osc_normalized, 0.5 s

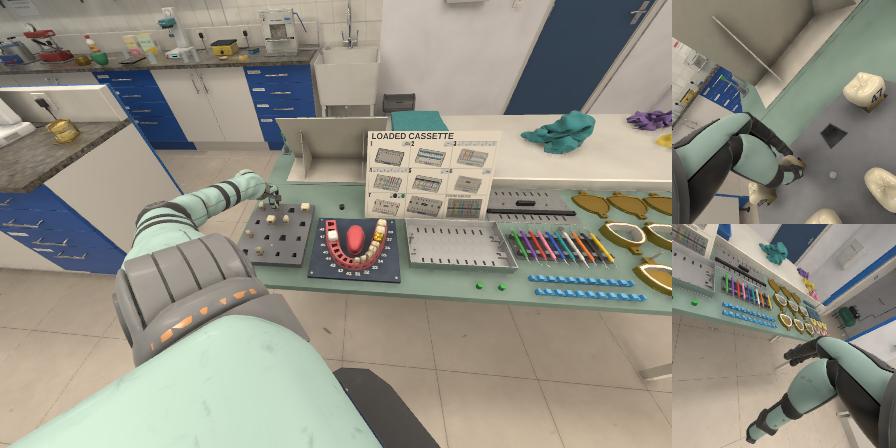R 439 -224 1041, 0 0 -100, 100 0 0, 81, tips 13 -10 103, 18 89 104, 3 90 105. L 289 745 824, 0 0 -100, -70 -72 0, 6, tips 13 -25 105, 13 -51 105, 5 -36 62. Base. Head 52 45. Camera 77 66 1430, 39 55 -74, 78 -62 -5

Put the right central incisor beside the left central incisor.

[0.000, 0.000, 0.000, 0.000, 0.000, 0.000, -1.00, 0.000, 0.000, 0.000, 0.000, 0.000, 0.000, 0.000, 0.000, 0.000, -0.004, -0.004, 0.093, 0.000, 0.000, 0.000, 1.00, 0.006, -0.030, -0.012, 0.007, 0.035, -0.009, 0.005, -0.001, -0.021, 0.000, 0.000, 0.000, 0.000, 0.000]
